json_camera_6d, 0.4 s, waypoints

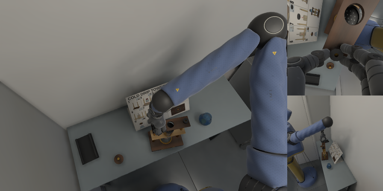R 65 170 1021, 1 47 88, 54 74 -40, 20, tips 0 -22 176, 15 21 178, -15 21 178. Base. Camera 1342, -1 -46 -89
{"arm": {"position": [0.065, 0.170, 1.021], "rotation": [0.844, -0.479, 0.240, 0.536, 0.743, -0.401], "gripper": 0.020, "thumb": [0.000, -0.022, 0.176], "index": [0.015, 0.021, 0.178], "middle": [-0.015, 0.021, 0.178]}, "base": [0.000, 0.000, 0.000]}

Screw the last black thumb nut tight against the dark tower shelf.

{"arm": {"position": [0.067, 0.170, 1.020], "rotation": [0.975, 0.188, -0.120, -0.223, 0.865, -0.450], "gripper": 0.004, "thumb": [0.000, -0.005, 0.169], "index": [0.015, 0.009, 0.174], "middle": [-0.015, 0.009, 0.174]}, "base": [0.000, 0.000, 0.000]}
